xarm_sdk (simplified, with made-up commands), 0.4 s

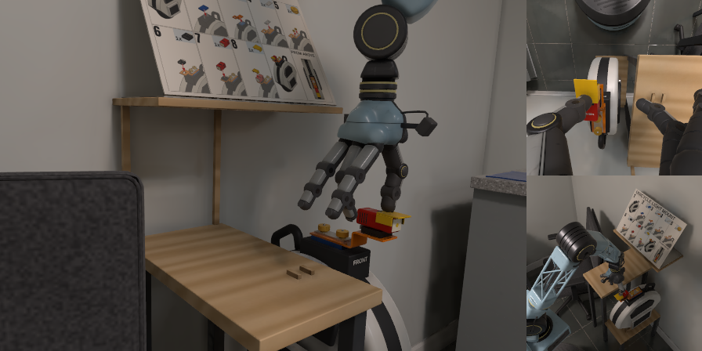R 569 -96 913, 0 -3 -100, 27 96 -3, 75, tips 0 -50 177, 30 124 157, 0 48 178, -30 125 157. Base. Camera 307 559 1059, 60 -79 -15, -79 -61 3
arm.set_servo_cartesian([569.3, -95.7, 913.0, -178.3, 0.6, 164.3])
arm.set_gripper_position(417)
arm.move_thumb(0.0, -50.1, 176.9)
arm.move_index(30.3, 124.1, 157.2)
arm.move_middle(0.0, 48.0, 178.2)
arm.move_ring(-30.3, 124.5, 156.7)
base.move(0.0, 0.0, 0.0)

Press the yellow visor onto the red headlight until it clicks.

arm.set_servo_cartesian([569.5, -93.9, 918.8, -179.6, 0.0, 165.0])
arm.set_gripper_position(416)
arm.move_thumb(0.0, -50.1, 178.5)
arm.move_index(30.3, 124.1, 157.1)
arm.move_middle(0.0, 48.1, 178.4)
arm.move_ring(-30.3, 124.6, 156.6)
base.move(0.2, 0.0, 0.0)
